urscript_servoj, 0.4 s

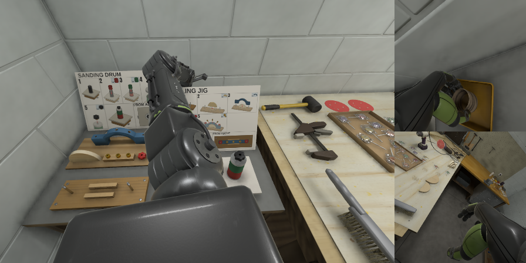R joints 149 39 -99 112 -74 95 -100, 370 -136 414, -1 0 -100, 98 -19 -1, 70, tips 15 4 124, 24 90 125, 6 89 125, -10 40 66, -21 39 60. L joints 48 101 -98 48 116 -47 47, 109 825 0, 5 -29 -95, 20 -93 30, 46, tips 15 -17 124, 21 -78 125, 4 -78 125, -12 -73 122, -28 -75 109. Torso joints 463. Base. Head 80 45. Camera 34 82 535, 12 70 -71, 98 -17 0
servoj([2.6013, 0.6774, -1.7218, 1.9463, -1.2835, 1.6653, -1.7493]) # right
rq_move(68) # right
set_thumb([0.015, 0.004, 0.124]) # right
set_index([0.024, 0.090, 0.125]) # right
set_middle([0.006, 0.089, 0.125]) # right
set_ring([-0.010, 0.040, 0.066]) # right
set_little([-0.021, 0.039, 0.060]) # right
servoj([0.8352, 1.7618, -1.7145, 0.8366, 2.0329, -0.8218, 0.8167]) # left
rq_move(132) # left
set_thumb([0.015, -0.017, 0.124]) # left
set_index([0.021, -0.078, 0.125]) # left
set_middle([0.004, -0.078, 0.125]) # left
set_ring([-0.012, -0.073, 0.122]) # left
set_little([-0.028, -0.075, 0.109]) # left
set_torso([0.463])
set_base([0.000, 0.000, 0.0000])
set_head([1.3972, 0.7845])

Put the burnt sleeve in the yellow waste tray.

servoj([2.6017, 0.6832, -1.7219, 1.9487, -1.2840, 1.6656, -1.7517]) # right
set_thumb([0.014, 0.005, 0.124]) # right
set_index([0.024, 0.090, 0.126]) # right
set_middle([0.006, 0.090, 0.125]) # right
servoj([0.8197, 1.8261, -1.6110, 0.9011, 1.9515, -0.8835, 0.8503]) # left
rq_move(73) # left
set_thumb([0.015, -0.003, 0.124]) # left
set_index([0.021, -0.092, 0.125]) # left
set_middle([0.004, -0.090, 0.125]) # left
set_ring([-0.013, -0.090, 0.122]) # left
set_little([-0.027, -0.089, 0.109]) # left
set_base([0.000, 0.000, -0.0005])
